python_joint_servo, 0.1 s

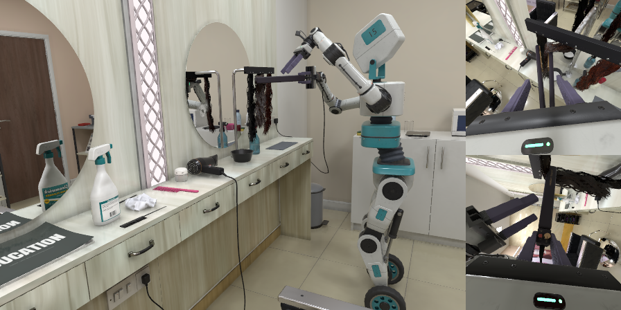R joints 73 25 -43 107 -87 42 85, 457 105 1343, 18 98 0, -1 0 -100, 34. L joints 139 14 -93 71 -94 112 80, 529 157 1384, 57 39 -72, 57 -82 0, 70. Torso joints 389. Base. Camera -14 2031 1332, 42 -88 -21, -91 -42 -5
right.servo_j([1.282, 0.434, -0.750, 1.873, -1.520, 0.740, 1.481])
right.gripper.move(0.034)
left.servo_j([2.427, 0.241, -1.622, 1.232, -1.632, 1.954, 1.401])
left.gripper.move(0.070)
torso.move(0.389)
base.move(0.000, 0.000, 0.000)

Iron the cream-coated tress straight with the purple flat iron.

right.servo_j([1.276, 0.433, -0.748, 1.874, -1.524, 0.731, 1.468])
right.gripper.move(0.000)
left.servo_j([2.426, 0.246, -1.620, 1.239, -1.632, 1.953, 1.402])
